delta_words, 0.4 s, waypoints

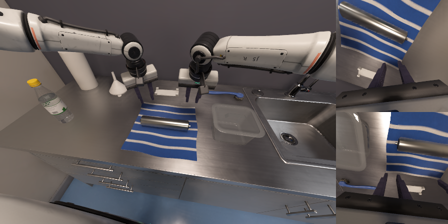R 112 338 423, 6 93 36, -99 0 16, 32. L -104 358 452, 3 97 25, -92 13 -38, 42. Base. Camera 1349, 0 71 71, 100 0 0

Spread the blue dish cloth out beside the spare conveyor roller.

R left 2 down 29 away 26 tipaway 1 L right 3 down 19 away 27 tipaway 4 cw 16 tipleft 4 close 7 B500500500
